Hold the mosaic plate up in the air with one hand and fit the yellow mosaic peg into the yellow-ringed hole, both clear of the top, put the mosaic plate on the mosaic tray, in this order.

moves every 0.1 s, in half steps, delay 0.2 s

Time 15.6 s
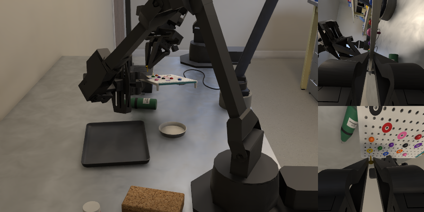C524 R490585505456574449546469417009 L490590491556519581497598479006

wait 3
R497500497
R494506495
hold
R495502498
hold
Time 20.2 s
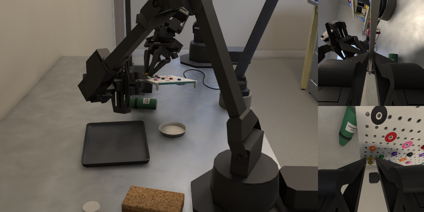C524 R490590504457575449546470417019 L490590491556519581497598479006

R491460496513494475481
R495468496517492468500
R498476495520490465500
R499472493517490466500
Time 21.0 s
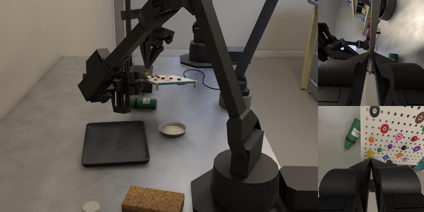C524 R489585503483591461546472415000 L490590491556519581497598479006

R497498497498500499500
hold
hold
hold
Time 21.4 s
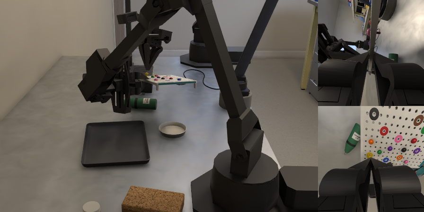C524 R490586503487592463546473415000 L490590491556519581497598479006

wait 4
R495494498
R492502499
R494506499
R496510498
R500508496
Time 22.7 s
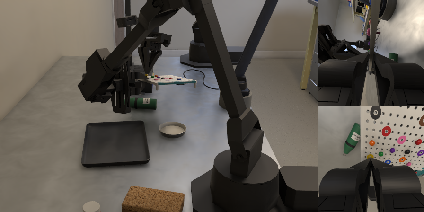C524 R489589503487592462545472416000 L490590491556519581497598479006

hold
hold
hold
hold
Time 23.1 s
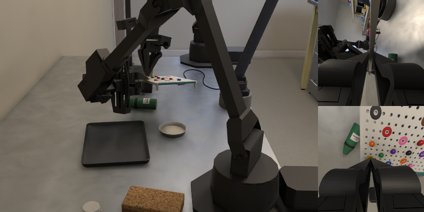C524 R489590502487592462545472415000 L490590491556520580497598478006

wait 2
R497468497494500504500
R497436497489500504500
R496418500489498506500
R498404510 L496484505
R503398528489500504500 L492484494507502508500
R510398546491500505511 L482484481509506515500
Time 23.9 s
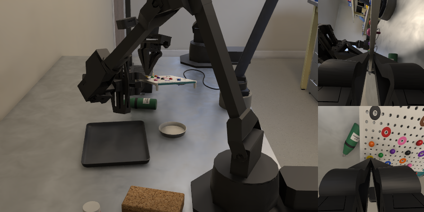C524 R489588503487592463546472416000 L490590491556519581497598479006

R520406562 L463482459511510525500
R525416571492500503520 L446480439511516534500
R524426563 L430482421512520541500
R517436549489500504514 L422488410512524542500
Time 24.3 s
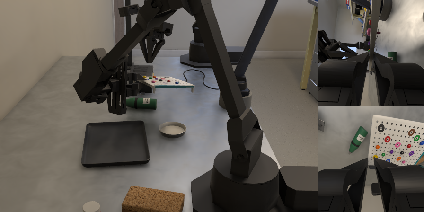C524 R492580510487592463546472416020 L486589486558522579487598483006

R510446531 L418496404507526543500
R505452518489500504513 L419504402504528539500
L423514404501528536500
R500458504491502505513 L431522410501526531500
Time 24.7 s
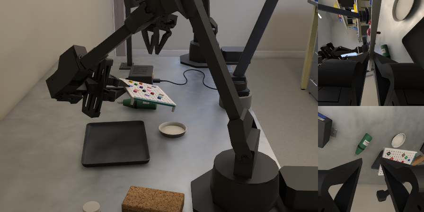C524 R494577516487592462546472416044 L473589470563533570461592491006

L445528427500522524500
R499458502491502505513 L460532447499516517500
L475528469
L484522486
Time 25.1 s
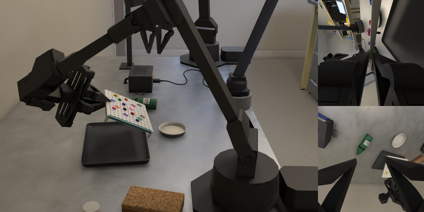C524 R494577517487592462546472415064 L466594459566541563451587496006

L491510496
hold
hold
hold
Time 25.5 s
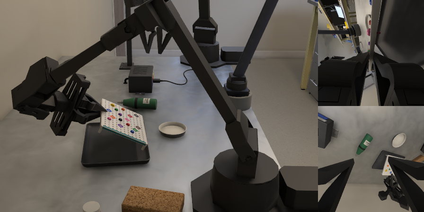C524 R494577517487592462545472415066 L465598457567542561450586496006

L493498501
L491504500502498505500
L489514500
L489520500499498506500
L489520500
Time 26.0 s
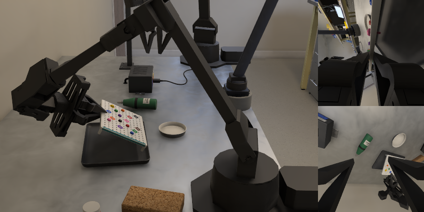C524 R494577517487592462545472415066 L465599457567542562449586496006

L491516500500498504510
L491508500501498503508
hold
hold
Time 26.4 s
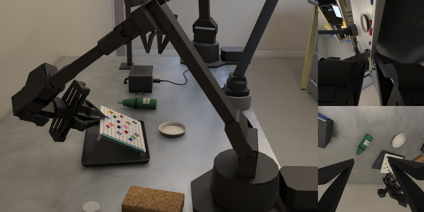C524 R494577517487592462545472415066 L464603457566543562448585495014

L493494501501500507514
L492490503500500520500
L490486502500502535524
L490492502497502545500
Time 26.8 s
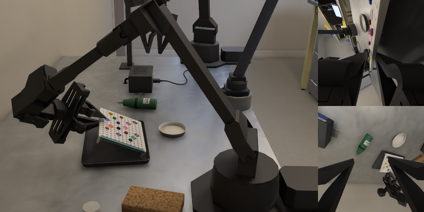C524 R494577517487592462545472415066 L463604457565544562447585495023

L488496501498502549509
L487508501497500545500
L487516501498500539500
L488514501498500528500
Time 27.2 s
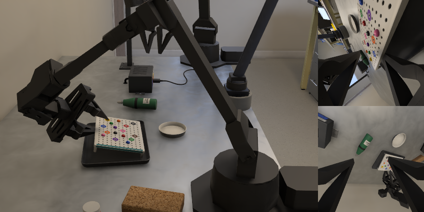C524 R494577517487592462545472415066 L462608457555558560431572494041

L490508502
L490502502
L490500502499500506500
L493498501
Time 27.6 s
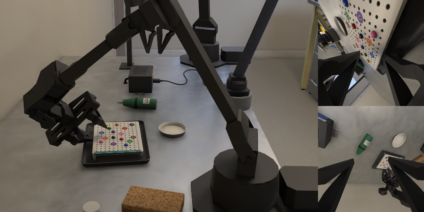C524 R494577517487592462545472415066 L461613457549564559425565493041

hold
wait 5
L490492502
L486486502
L480472500503498503500
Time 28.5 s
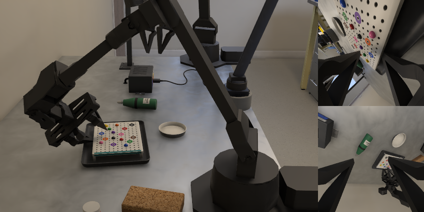C524 R494577517487592462545472415066 L461613457549564559424565492041

L474454499504498506500
L470432499503498508500
L465408500504500511512
L462386501502500514500
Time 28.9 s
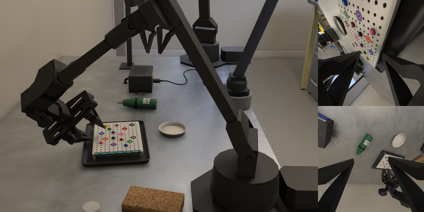C524 R494577517487592462545472415066 L459610456549564559425566491041

L460372497503500517521
L464380497
L469396497
L477422496502500514500
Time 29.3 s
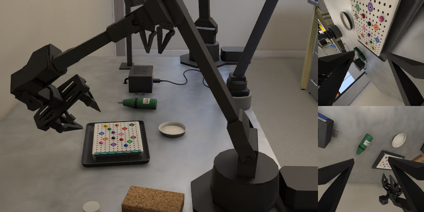C524 R494577517487592462545472415066 L455599456548565559424565491066

hold
hold
L493458501
hold
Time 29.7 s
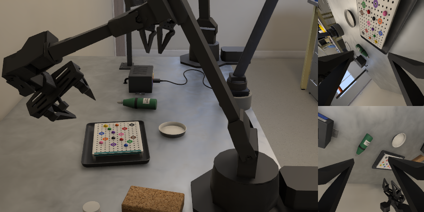C524 R494577517487592462545472415066 L453594456547565559423564491066

hold
hold
hold
hold
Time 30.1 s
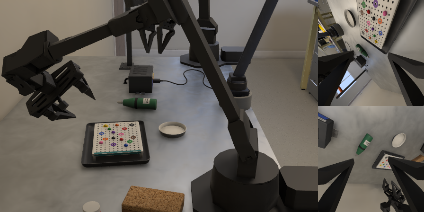C524 R494577517487592462545472416066 L453594456547565559423563491066

hold
hold
hold
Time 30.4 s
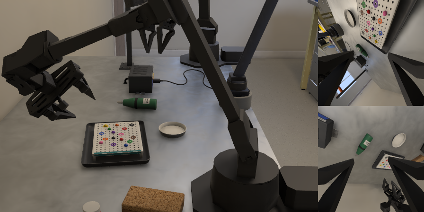C524 R494577517487592462545472416066 L453594456547565559423563491066

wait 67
R500462500
hold
hold
hold
hold
hold
hold
hold
hold
hold
hold
hold
hold
hold
hold
hold
hold
hold
hold
hold
hold
hold
hold
hold
hold
L496466500503500508500
hold
hold
L495468502
hold
L495468502
hold
hold
hold
hold
hold
hold
hold
hold
hold
hold
hold
hold
hold
hold
hold
hold
hold
hold
hold
hold
hold
hold
hold
hold
hold
hold
hold
hold
hold
hold
hold
hold
hold
hold
hold
hold
hold
hold
hold
hold
hold
hold
hold
hold
hold
hold
hold
hold
done
